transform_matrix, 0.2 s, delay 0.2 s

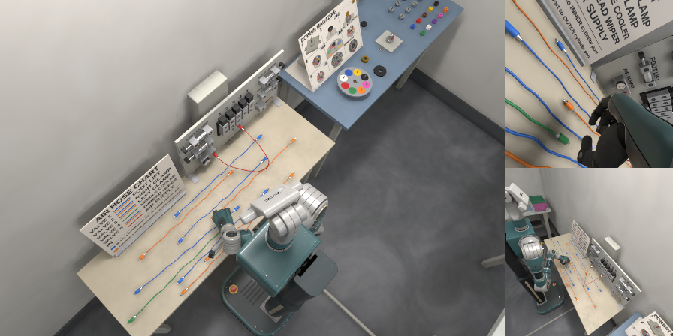R 309 -32 57, 4 -41 -91, 99 -11 10, 9, tips 17 30 106, 18 64 108, 6 43 74, -10 40 67, -21 39 59. Base. Camera -30 269 1702, 23 -31 -92, -73 -68 4
matrix: 0.140 0.989 0.042 0.309 0.907 -0.111 -0.407 -0.032 -0.398 0.095 -0.912 0.057; gripper: 0.009; thumb: 0.017 0.030 0.106; index: 0.018 0.064 0.108; middle: 0.006 0.043 0.074; ring: -0.010 0.040 0.067; little: -0.021 0.039 0.059
base: 0.000 0.000 0.000

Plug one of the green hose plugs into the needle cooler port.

matrix: 0.014 1.000 -0.002 0.301 0.826 -0.013 -0.563 -0.003 -0.563 0.006 -0.826 0.035; gripper: 0.008; thumb: 0.018 0.030 0.106; index: 0.017 0.064 0.108; middle: 0.006 0.044 0.074; ring: -0.010 0.041 0.066
